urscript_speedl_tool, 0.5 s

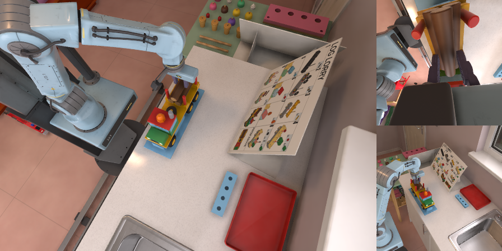R -78 621 431, 0 100 0, 91 0 -42, 31. Base. Camera 769, -6 92 38, 100 6 0

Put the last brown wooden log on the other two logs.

speedl(in_tool([-0.036, -0.068, -0.180, -0.01, 0.00, 0.00]), a=5)
rq_move(42)
set_base([0.000, 0.000, 0.000])
